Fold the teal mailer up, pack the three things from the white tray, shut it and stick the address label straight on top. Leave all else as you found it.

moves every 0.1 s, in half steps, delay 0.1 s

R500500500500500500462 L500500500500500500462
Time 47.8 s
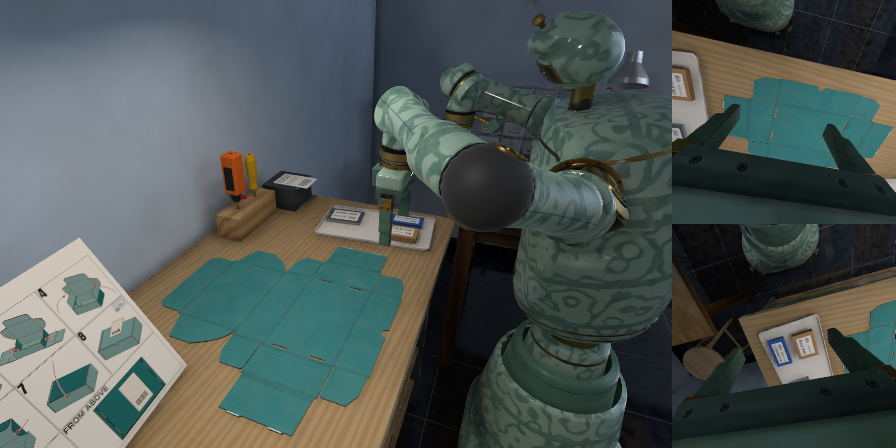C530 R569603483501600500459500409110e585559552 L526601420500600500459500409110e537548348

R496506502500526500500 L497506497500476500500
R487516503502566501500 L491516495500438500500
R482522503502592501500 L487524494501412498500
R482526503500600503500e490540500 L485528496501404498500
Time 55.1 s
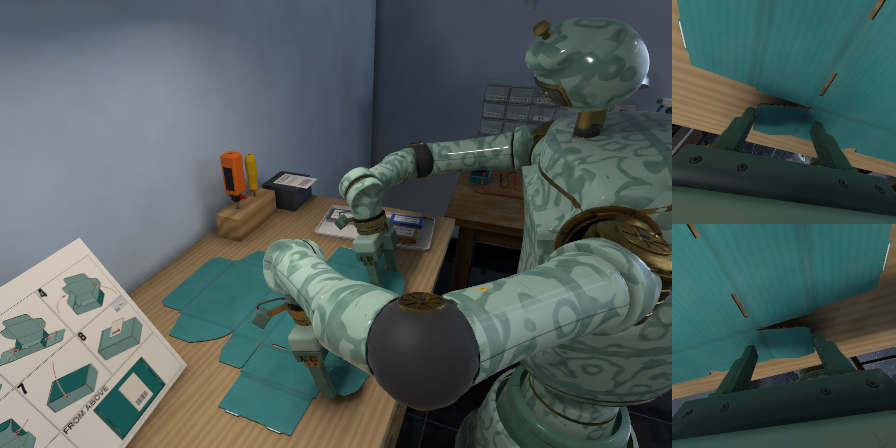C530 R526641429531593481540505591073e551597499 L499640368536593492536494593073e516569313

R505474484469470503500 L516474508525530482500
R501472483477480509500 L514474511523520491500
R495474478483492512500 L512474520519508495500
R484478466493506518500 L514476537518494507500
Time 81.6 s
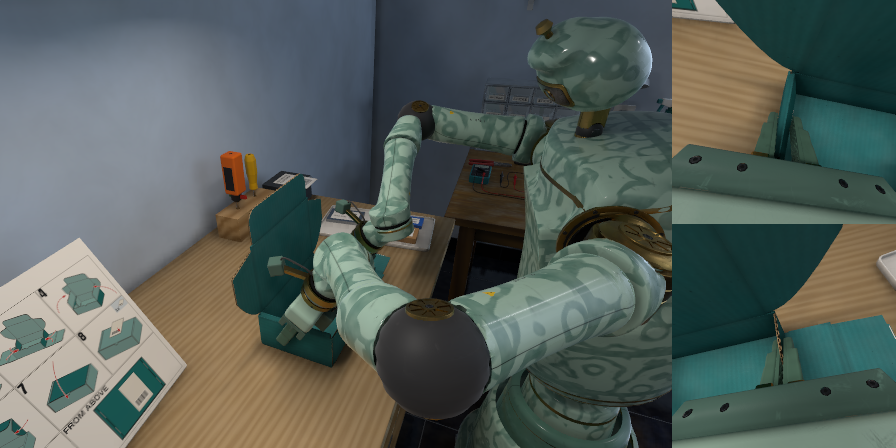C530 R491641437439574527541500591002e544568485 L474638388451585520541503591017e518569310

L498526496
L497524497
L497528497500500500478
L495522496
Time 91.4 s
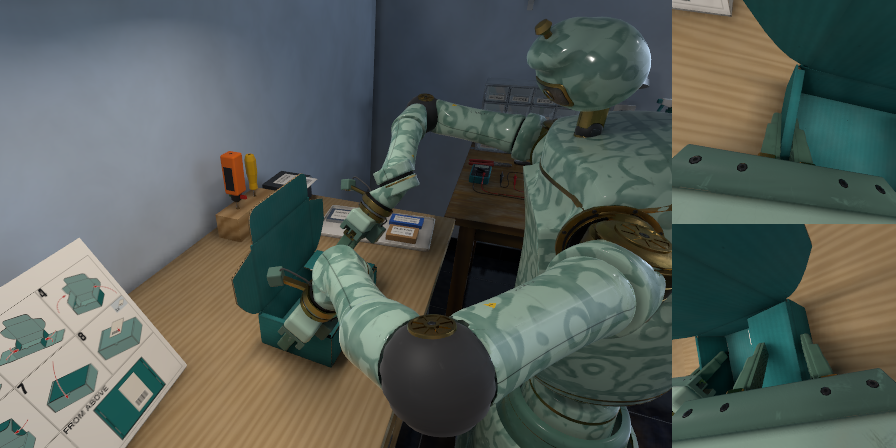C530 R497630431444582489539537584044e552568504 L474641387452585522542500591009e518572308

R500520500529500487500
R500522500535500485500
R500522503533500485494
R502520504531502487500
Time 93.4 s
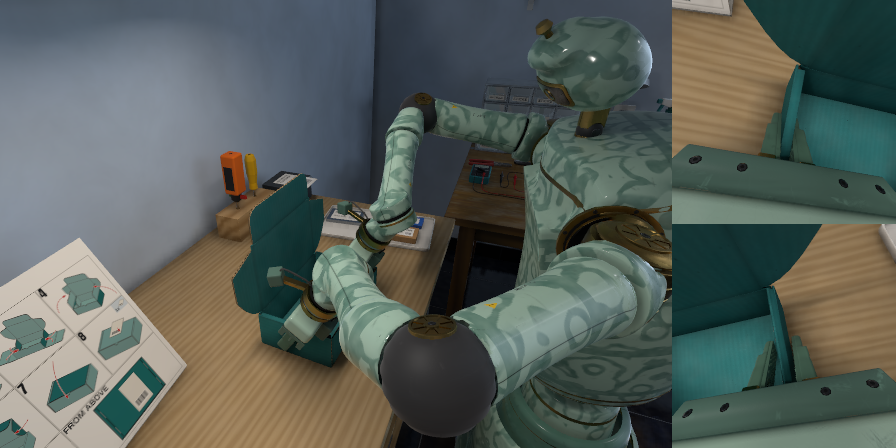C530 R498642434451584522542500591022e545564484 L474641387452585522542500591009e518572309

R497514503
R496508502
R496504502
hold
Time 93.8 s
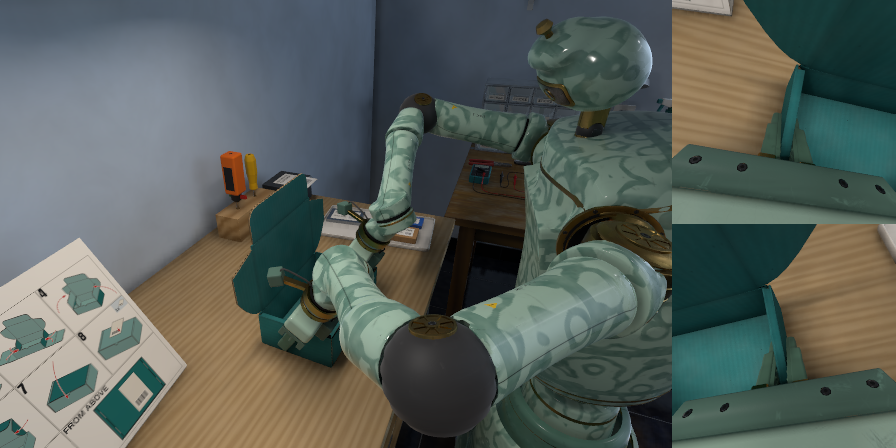C530 R499643435452585522542500591008e545564485 L474641387452585522542500591009e518572309

hold
hold
R497506500502500504508
R497510500
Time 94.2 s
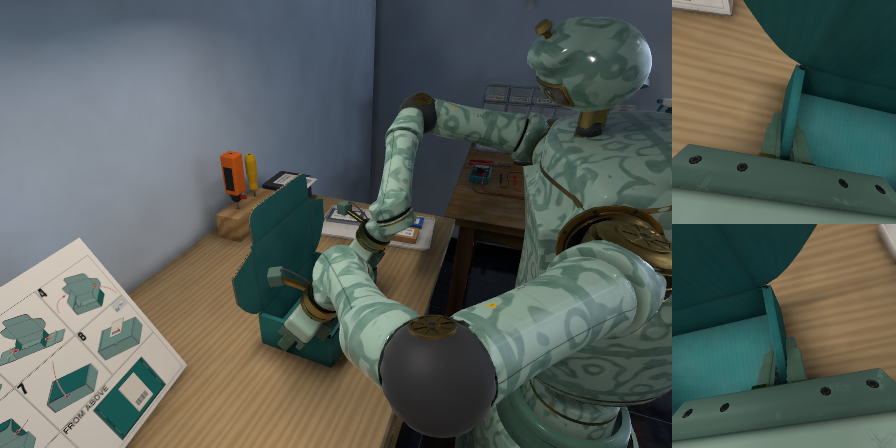C530 R499643435452585522542500591008e545564485 L474641387452585522542500591009e518572309

R496514502
R496518502502500504508
R497520503503500503500
R497522503506500502500
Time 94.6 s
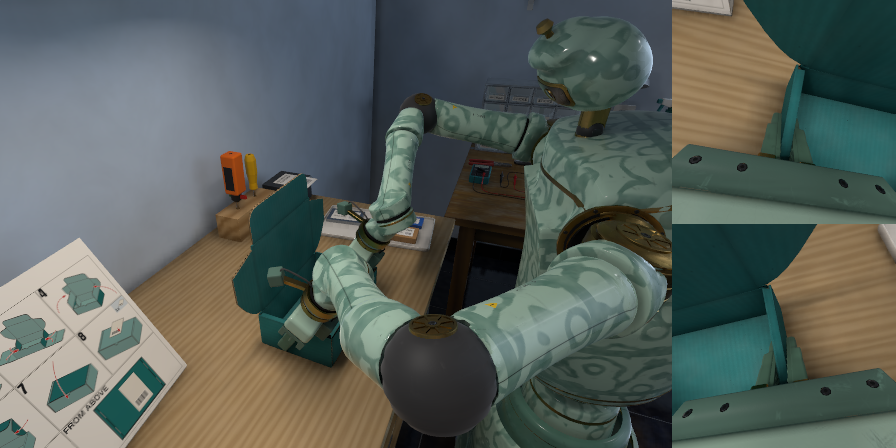C530 R499643435452585522542500591009e545564485 L474641387452585522542500591009e518572309

R497520503
R499518504507500501514
R498516506510500500500
R498512506510500503500
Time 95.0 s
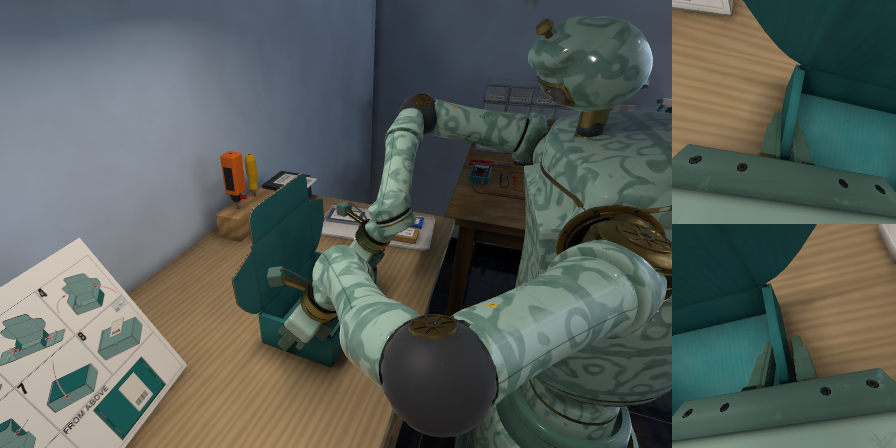C530 R499643435454586524542497591024e545564484 L474641387452585522542500591009e518572309

R498518509510500503500
R498524509512502502500
hold
R498524509
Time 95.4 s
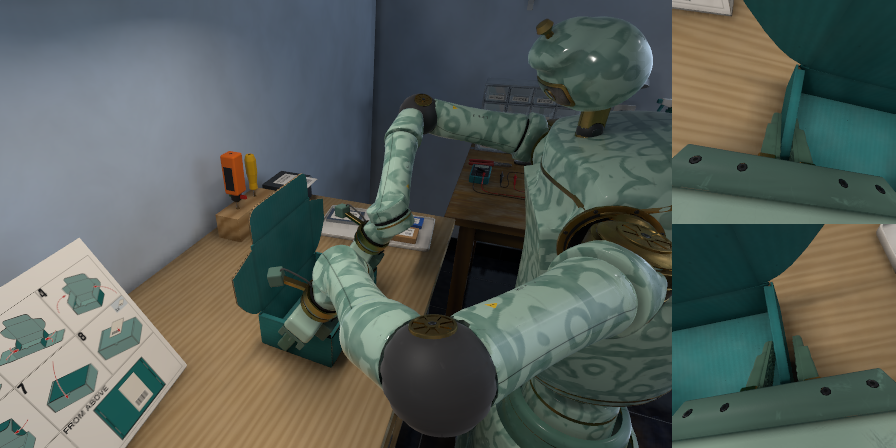C530 R499643435455585526540494591024e544564483 L474641387452585522542500591009e518572309

hold
R498522509
R496514507504504508500
R496506505500504510497
R495504503496504512496
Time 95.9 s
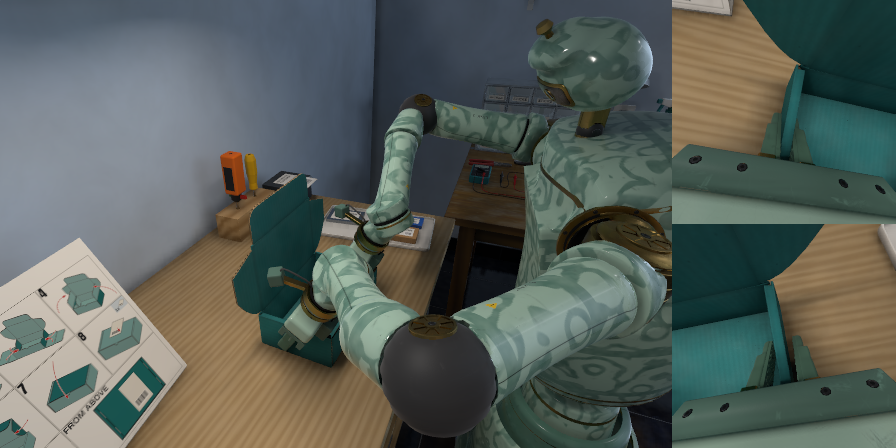C530 R499643435454586524540496591023e545564484 L474641387452585522542500591009e518572309

R494504501496502512500
R493506502498502509497
hold
R496508505502502504497
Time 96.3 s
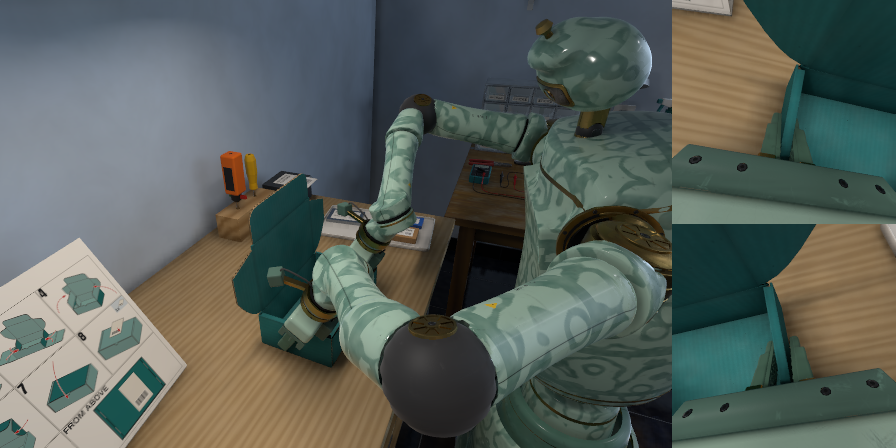C530 R499643434452585522541500591017e545564485 L474641387452585522542500591009e518572309

hold
R496508505502500504497
hold
R495508503502500504497
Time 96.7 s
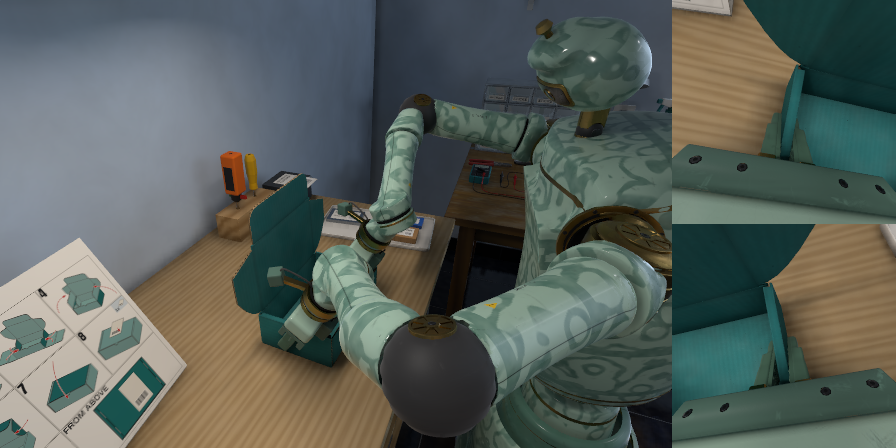C530 R499643434452585522541500591012e545564485 L474641387452585522542500591009e518572309

hold
hold
R493512505509500502514
R494516508513500500500
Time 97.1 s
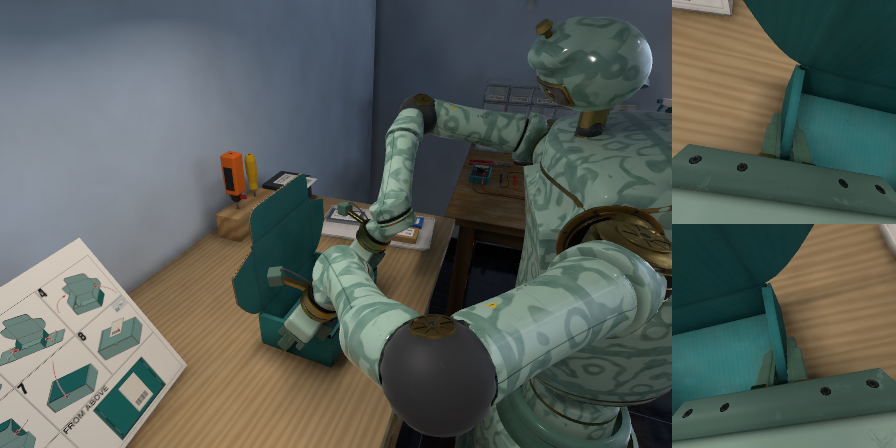C530 R499643435453585523541499591010e545564484 L474641387452585522542500591009e518572309

R492524509514500499500
R494530511511502499500
R492530509507502504500
hold
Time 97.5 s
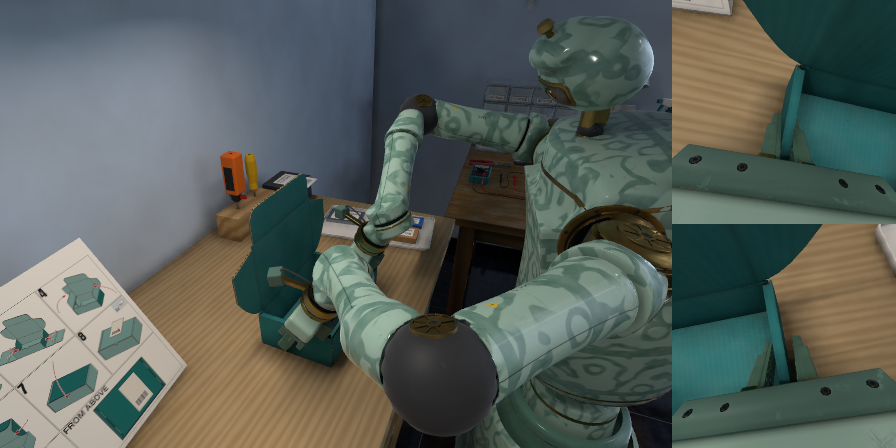C530 R499644435456586527540492591023e544564482 L474641387452585522542500591009e518572309

hold
R491522508
R489512507503502513500
R489502504497502516497
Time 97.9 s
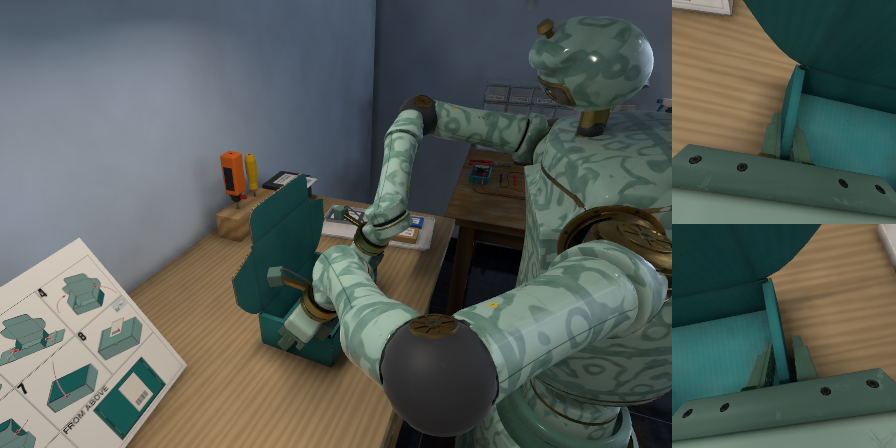C530 R500644435457587525540493591023e544564483 L474641387452585522542500591009e518572309

R487500503495502516500
R489502501494502511500
R490504502496502507497
hold
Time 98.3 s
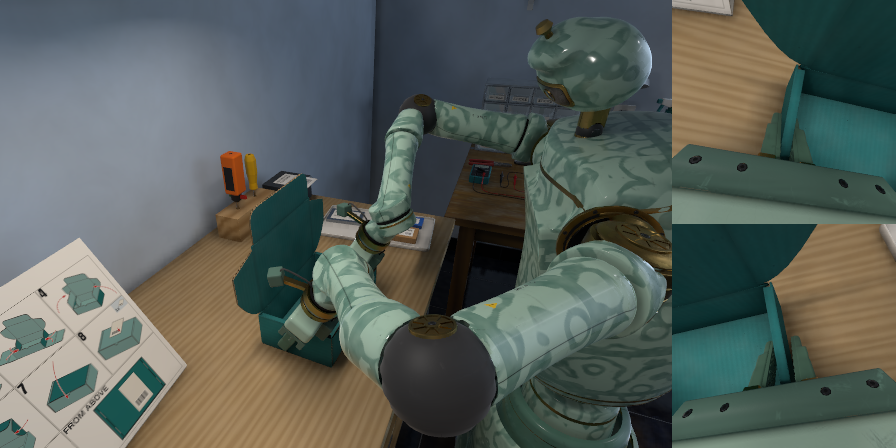C530 R499643434452585522541500591017e545564485 L474641387451585522541500591009e518572309

R495508503500500503497
hold
R495508503500500503497
hold
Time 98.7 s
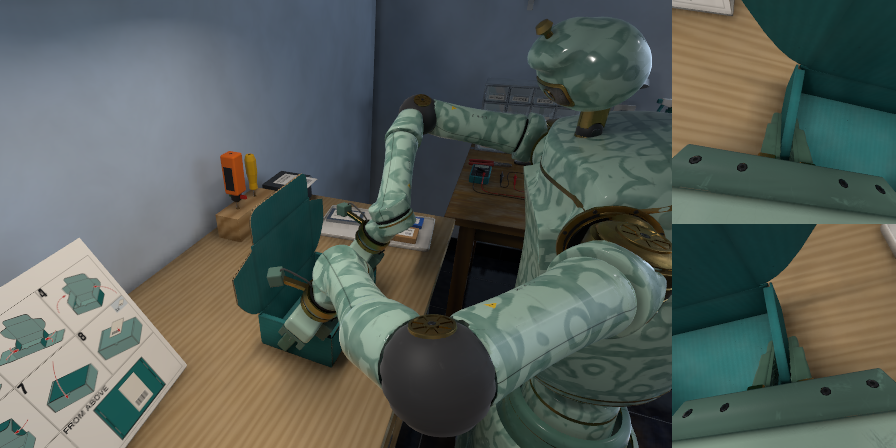C530 R498643434452585522541500591012e545564485 L474641387451585522541500591009e518572309

R495506503502500504497
hold
hold
R495500503502500504495 L499502502
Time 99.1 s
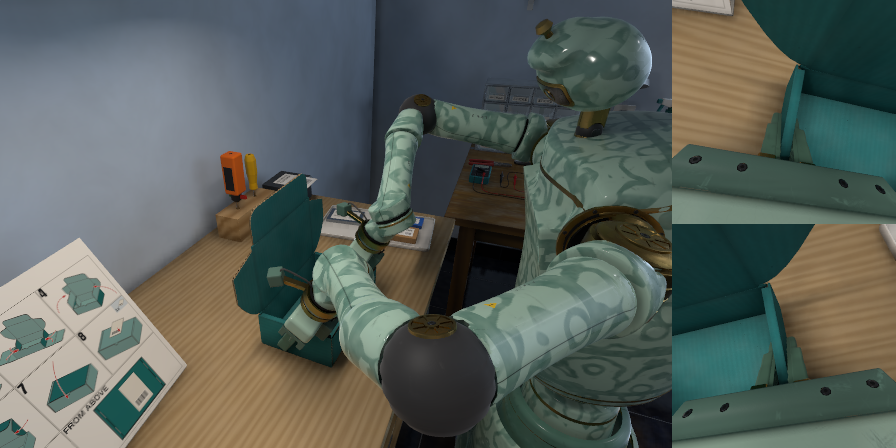C530 R499643435452585522542500591009e545564485 L474641387451585522541500591009e518572309

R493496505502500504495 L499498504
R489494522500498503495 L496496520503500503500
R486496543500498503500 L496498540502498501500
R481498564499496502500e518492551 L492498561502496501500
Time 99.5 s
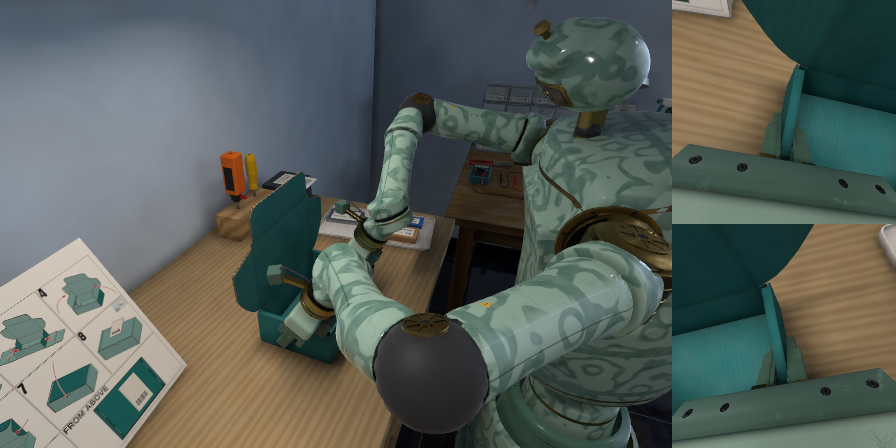C530 R497643437451584522540499592009e545564486 L473641389450584522540500592009e517572310

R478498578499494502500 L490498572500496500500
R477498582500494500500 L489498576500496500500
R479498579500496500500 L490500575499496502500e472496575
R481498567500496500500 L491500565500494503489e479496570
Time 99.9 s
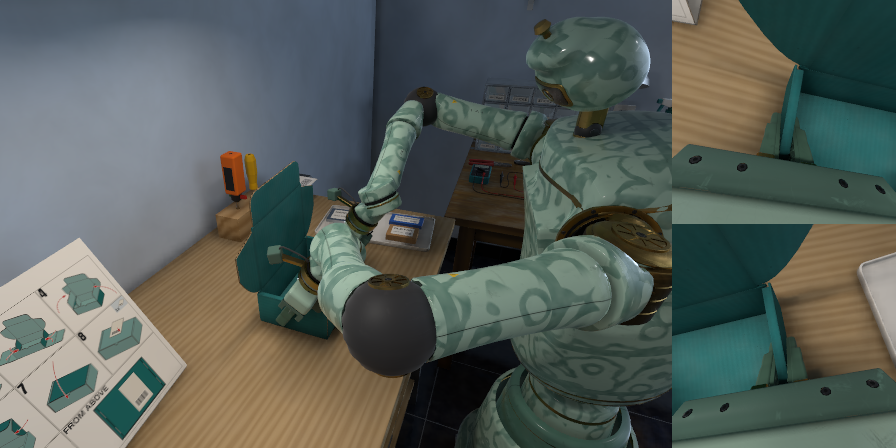C530 R492643455449584519535500594009e551563502 L471640406450584519536500593011e509571327

R484498554 L492500551
R490500531500500500500 L497500529502498501500
hold
hold
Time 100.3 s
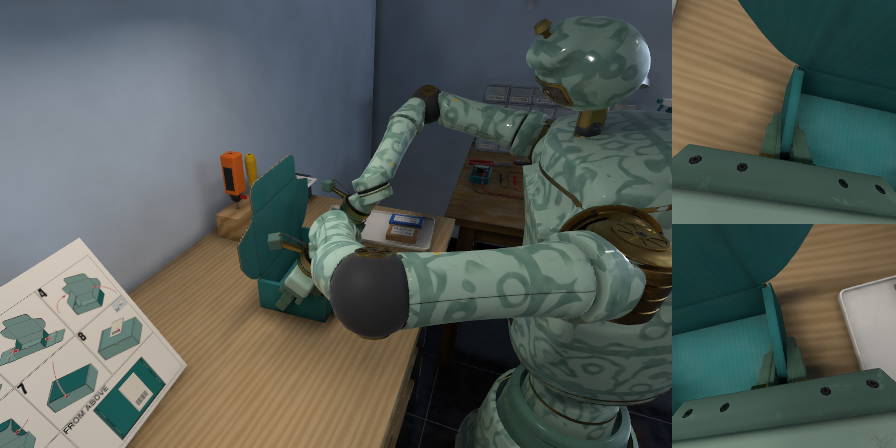C530 R489643463449584517532500595009e554563507 L470640413449584518533500594009e507571335

hold
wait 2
R500498500500502500517 L503498500500500503517
L506494499
R505488497 L517476495
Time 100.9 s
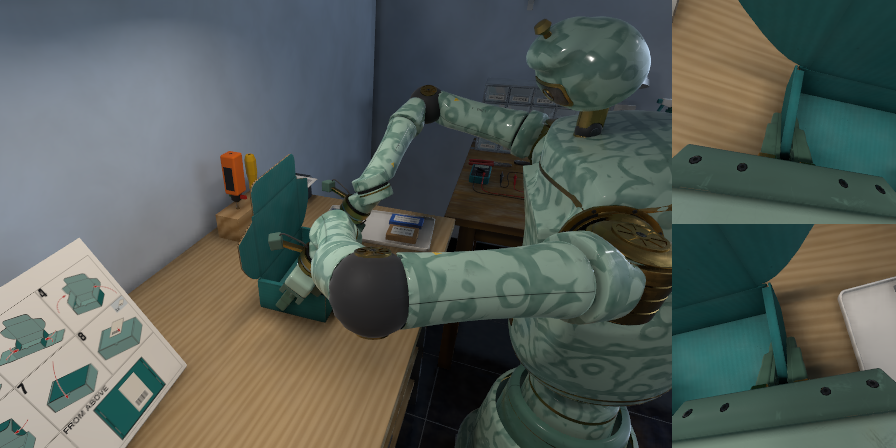C530 R489642463448584518532500595009e554563507 L470640413449584518533500594026e507571335

R515476494 L527454489500500500500
R527458489 L534432484498506499500
R537446489 L533424478496514499516
R540440499500500497500 L520424470488530496500
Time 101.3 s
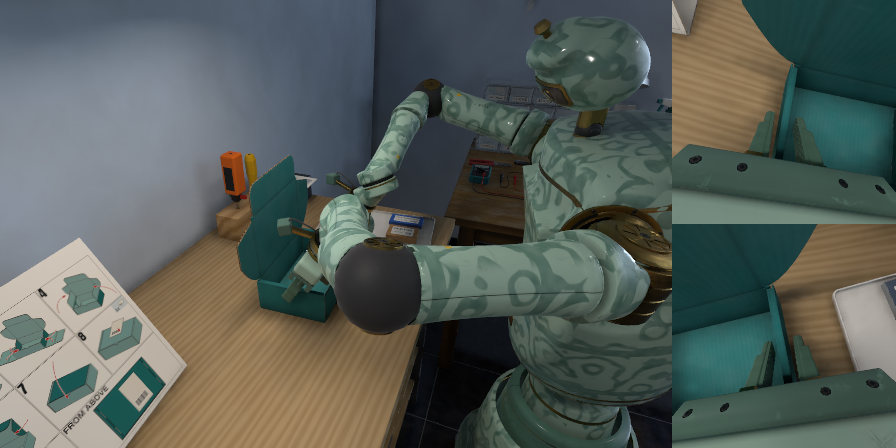C530 R494635461449584518533500594026e556558508 L477628410450584519537501593042e510564329

R541444516498500493540 L502428460481550492500
R543454545494500485540 L484434453475568490500
R543464574494500479530 L471436448472578490500
R539474601492500478500 L465436448470584489500
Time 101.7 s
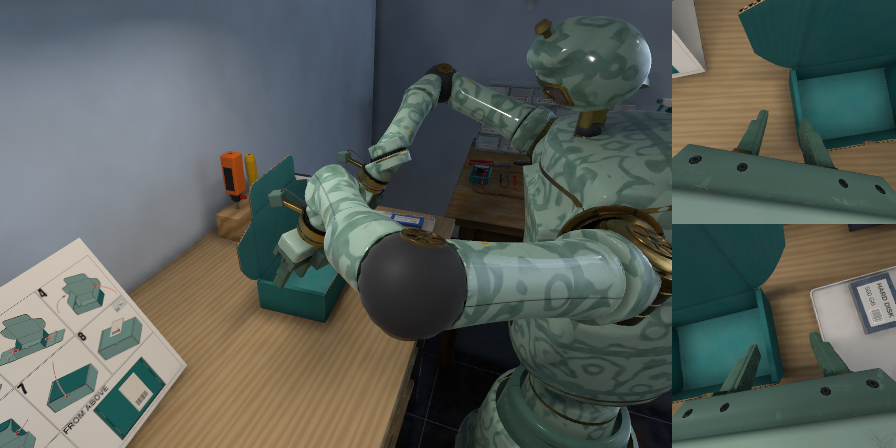C530 R501625467454588516533500594081e563552514 L475616402462590523569511571042e514558321

R529484617492498478500e579498567 L463436447468586489500e508484494
R515494624494496482500e574506558 L466438447468586489500e507460516
R501500625496496489500e563514546 L467440445468586489500
R491506627498496496500 L465434445468586489500
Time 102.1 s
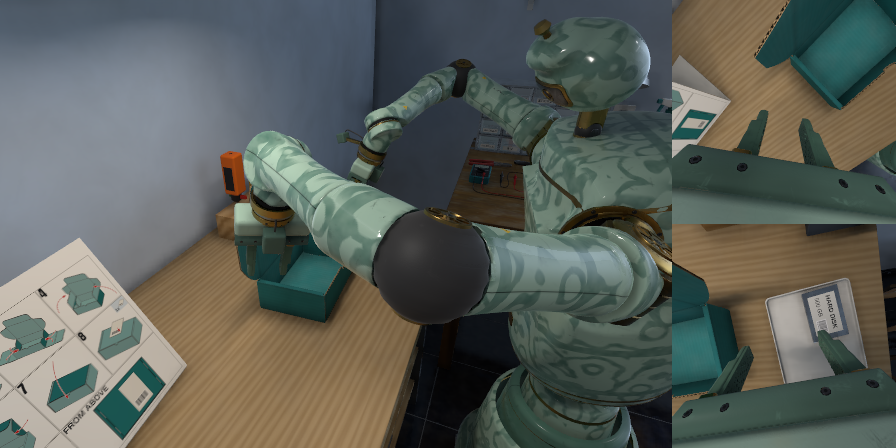C530 R506623495467594510530500595086e582553530 L467601389486597518599513506042e518548321

R487508621501494498500 L469442449469580490500
R491506578 L480462468481552495500
R497502529 L495486488491520498500
hold
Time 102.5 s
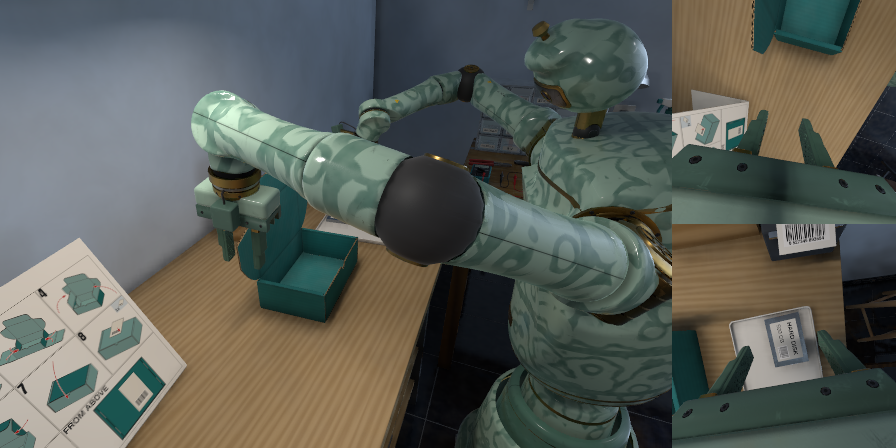C530 R504624512467594509528500596086e587556534 L463593383496600508594507467042e517543328

hold
L500500500
hold
R500516497500500500494
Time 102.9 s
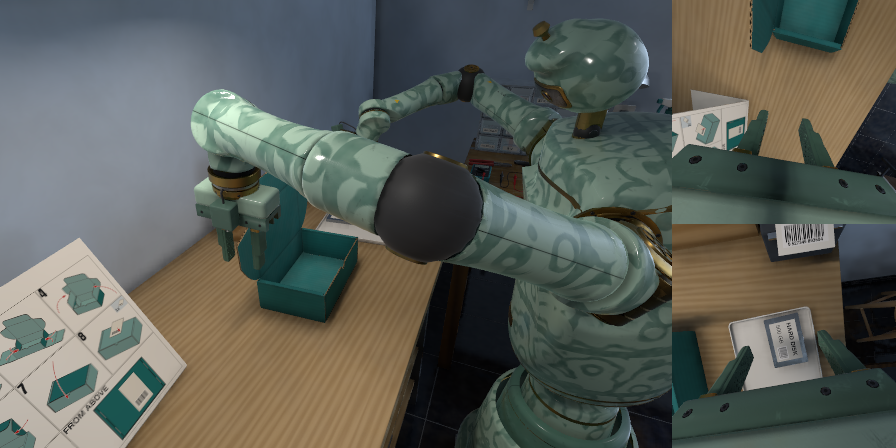C530 R504624511467594510528500596086e587556534 L463593383496600508594507467042e517543328

R500550497
R500574497500502500500
R500576497
R500564497
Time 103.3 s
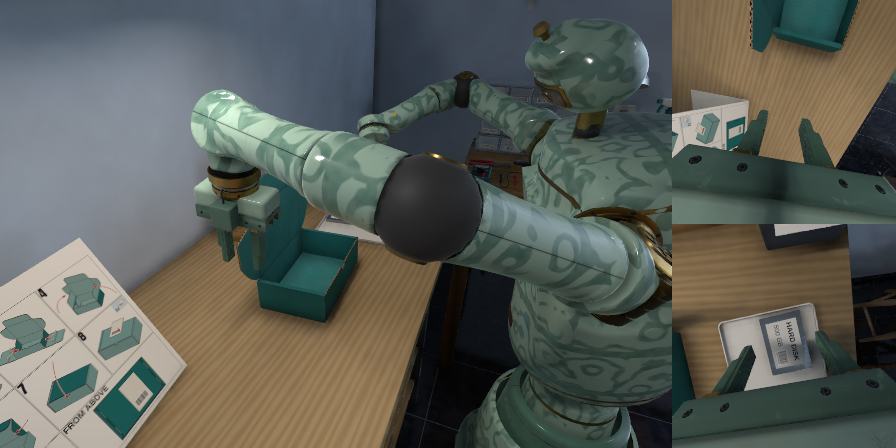C530 R503637511468594510529500596080e584562535 L463593383496600507594507467042e517543328

R501550498
R501534498
R501520498
R501508498
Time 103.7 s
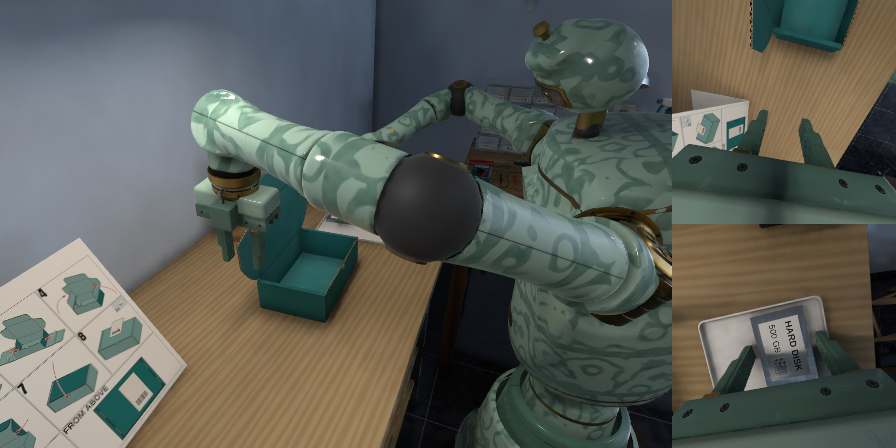C530 R503645510468594510529500596080e582566534 L463593383496600507594507467042e517543328

hold
hold
R502498501500500500483
hold
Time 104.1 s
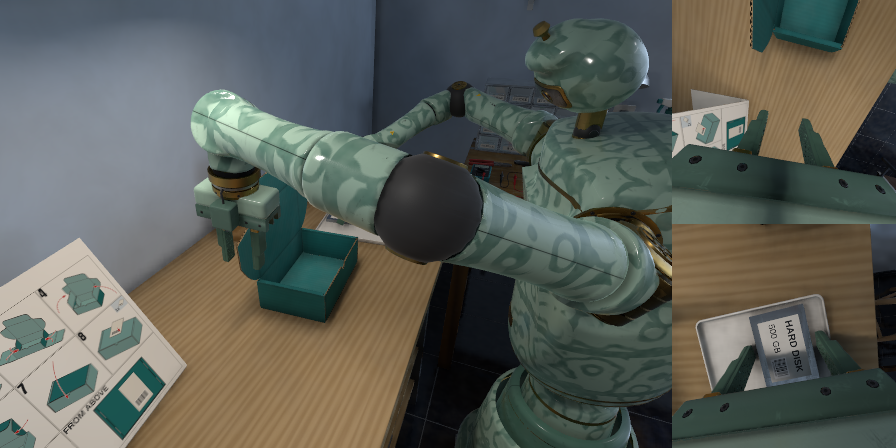C530 R503646510467594510529500596075e582567535 L463593383496600507594507467042e517543328

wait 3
R501498498500500500492
hold
hold
R500456500e507472498
R501414496
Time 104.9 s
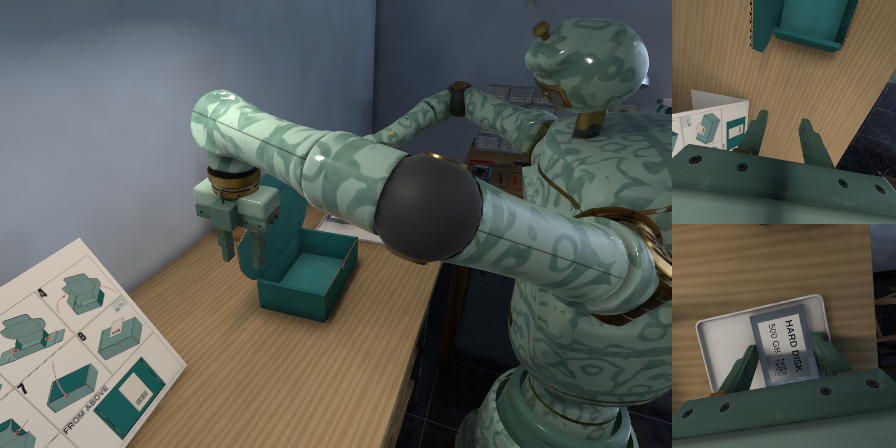C530 R504645511468594510529500596069e583567535 L463593383496600507594507467042e517543328

R505398478
R510414456500502500500
R512436416500504500500
R512458378500506500500
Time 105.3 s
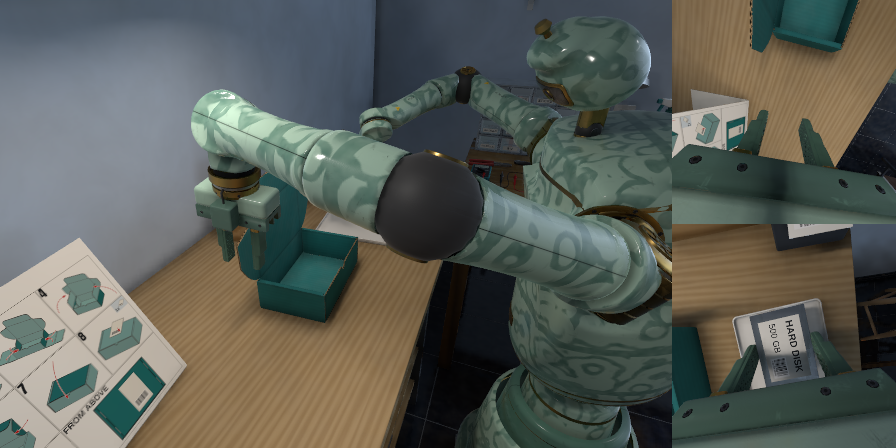C530 R504626505467594510530500596069e585557534 L463593383496600507594507467042e517543328

R497476355e427464438
R476488349498502499500
R452498350
R436502354
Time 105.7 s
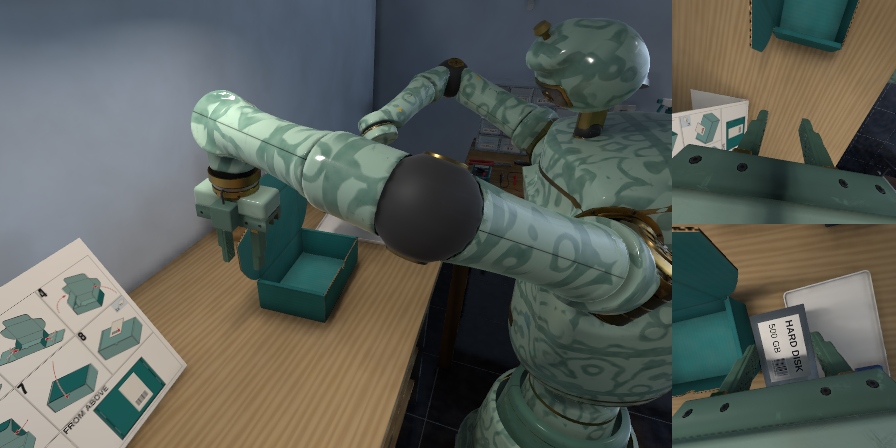C530 R502622475468594511532500595069e571550522 L463593382496600507594507467042e517543328

R430506358
R433510367
R443522389500500503500
R456536415
